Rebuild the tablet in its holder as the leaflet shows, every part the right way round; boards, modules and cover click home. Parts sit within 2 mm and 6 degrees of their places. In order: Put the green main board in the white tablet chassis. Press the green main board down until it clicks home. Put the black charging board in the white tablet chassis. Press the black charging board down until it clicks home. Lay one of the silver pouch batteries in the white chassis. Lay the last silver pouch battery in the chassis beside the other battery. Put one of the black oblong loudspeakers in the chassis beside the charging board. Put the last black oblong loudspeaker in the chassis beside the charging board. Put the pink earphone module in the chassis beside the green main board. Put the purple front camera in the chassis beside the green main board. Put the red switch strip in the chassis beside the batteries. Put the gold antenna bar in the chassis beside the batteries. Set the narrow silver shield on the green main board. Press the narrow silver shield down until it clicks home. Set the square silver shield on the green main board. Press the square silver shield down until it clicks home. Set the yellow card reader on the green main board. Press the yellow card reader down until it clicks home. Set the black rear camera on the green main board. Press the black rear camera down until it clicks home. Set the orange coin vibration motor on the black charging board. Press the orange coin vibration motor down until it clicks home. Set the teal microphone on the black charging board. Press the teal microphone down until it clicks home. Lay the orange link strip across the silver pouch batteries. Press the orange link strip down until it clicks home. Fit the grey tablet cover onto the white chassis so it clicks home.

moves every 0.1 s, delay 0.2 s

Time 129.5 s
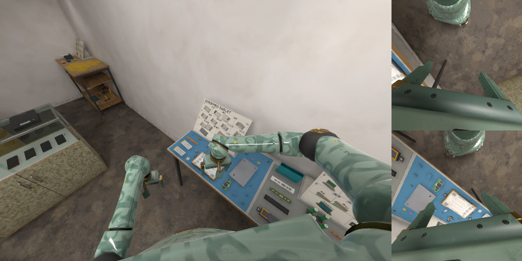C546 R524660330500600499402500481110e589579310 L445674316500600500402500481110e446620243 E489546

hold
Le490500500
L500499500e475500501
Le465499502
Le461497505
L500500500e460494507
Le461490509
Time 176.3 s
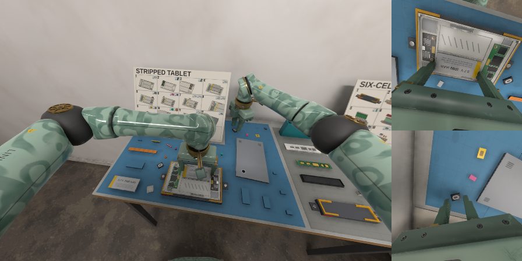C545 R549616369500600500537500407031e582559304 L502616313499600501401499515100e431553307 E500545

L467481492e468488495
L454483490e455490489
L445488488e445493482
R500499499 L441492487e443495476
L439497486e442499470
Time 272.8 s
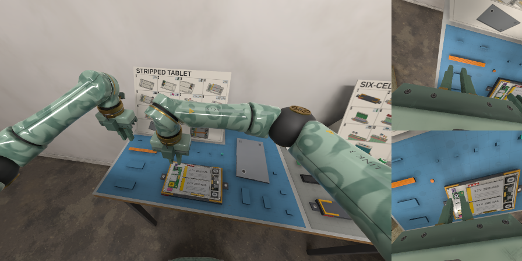C545 R487604316500600500599500486018e562553308 L437602338500600500599500486018e392567287 E500545

R554492505500500500500e552499492 L545494493
R554496505 L546497493
R555498505 L546500493
R555500505 L545505493e530506515
R555501505 L542512493e531512511
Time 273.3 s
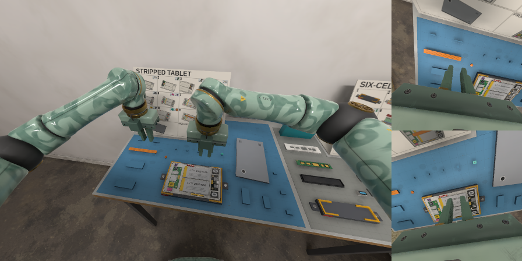C545 R511599318499600501599501486018e583552305 L458599336499600500599501486018e402565294 E500545

R554503505 L539520493e530517507
R554503504 L533525494
R554505504 L524528496500500499500
R554505505 L515526498
R552505504 L508520498
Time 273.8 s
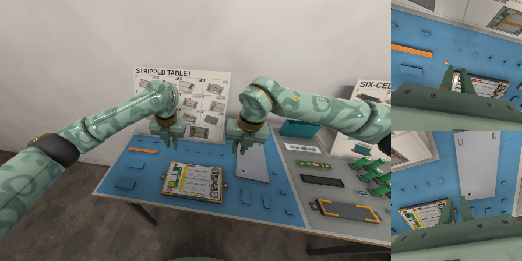C545 R540600321499600500599501486018e608550293 L479607332499600500599501486018e417571300 E500545

R546504504 L504512498
R537503503 L501506499
R525502502 L500502500
R514501501
R507500500
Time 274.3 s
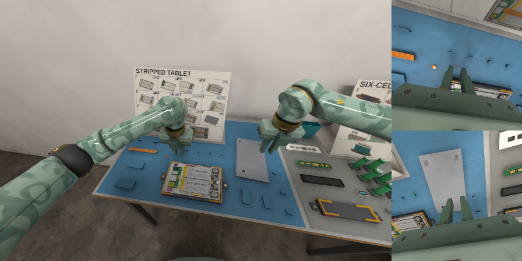C545 R567603324499600500599501486018e624549277 L484617332500600500599500485018e422578298 E500545

hold
hold
hold
hold
R500500500500499500500
hold
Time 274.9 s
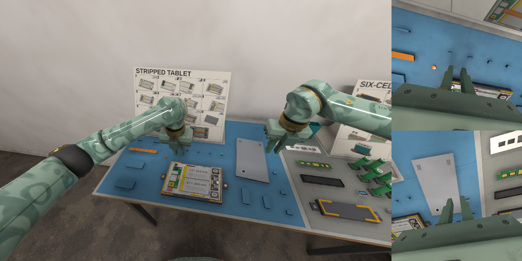C545 R570603324500600500599500486018e625549276 L484617332500600500599500485018e422578298 E500545

hold
hold
L500494499
L498488499
L487484499
L476485498
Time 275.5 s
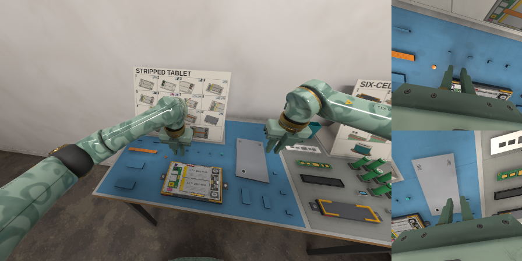C545 R570603324499600500599501486018e625549276 L484615332500600500599500486018e421576298 E500545

R499499499 L470496497
L471508497e478509487
L480514498e487513488
L489513498e494511492
L496508499e499507496
